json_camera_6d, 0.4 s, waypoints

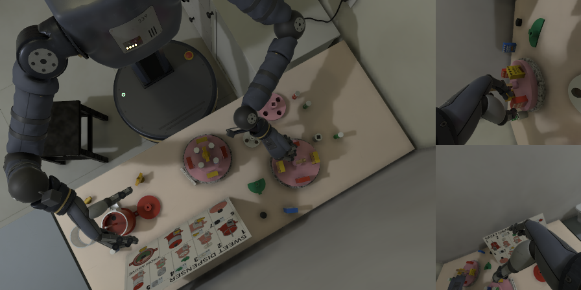R -204 166 775, 83 -10 56, 8 100 5, 96, tips 15 -12 123, 21 106 124, 4 106 125, -13 107 122, -28 104 102. L 240 1 1125, 71 -11 70, -28 -95 14, 27, tips 15 -26 124, 23 -68 125, 6 -68 125, -10 -40 65, -21 -39 59. Camera 1201, 0 -13 -99
{"right": {"position": [-0.204, 0.166, 0.775], "rotation": [0.559, -0.004, -0.829, 0.082, 0.995, 0.050], "gripper": 0.096, "thumb": [0.015, -0.012, 0.123], "index": [0.021, 0.106, 0.124], "middle": [0.004, 0.106, 0.125], "ring": [-0.013, 0.107, 0.122], "little": [-0.028, 0.104, 0.102]}, "left": {"position": [0.240, 0.001, 1.125], "rotation": [-0.650, 0.296, 0.700, -0.284, -0.949, 0.138], "gripper": 0.027, "thumb": [0.015, -0.026, 0.124], "index": [0.023, -0.068, 0.125], "middle": [0.006, -0.068, 0.125], "ring": [-0.010, -0.040, 0.065], "little": [-0.021, -0.039, 0.059]}}

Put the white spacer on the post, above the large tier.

{"right": {"position": [-0.204, 0.166, 0.776], "rotation": [0.559, -0.004, -0.829, 0.082, 0.995, 0.051], "gripper": 0.096, "thumb": [0.015, -0.012, 0.123], "index": [0.021, 0.106, 0.124], "middle": [0.004, 0.106, 0.125], "ring": [-0.013, 0.107, 0.122], "little": [-0.028, 0.104, 0.102]}, "left": {"position": [0.226, -0.020, 1.085], "rotation": [-0.704, 0.414, 0.577, -0.421, -0.898, 0.131], "gripper": 0.037, "thumb": [0.015, -0.018, 0.124], "index": [0.023, -0.075, 0.125], "middle": [0.006, -0.076, 0.125], "ring": [-0.010, -0.040, 0.066], "little": [-0.022, -0.039, 0.060]}}
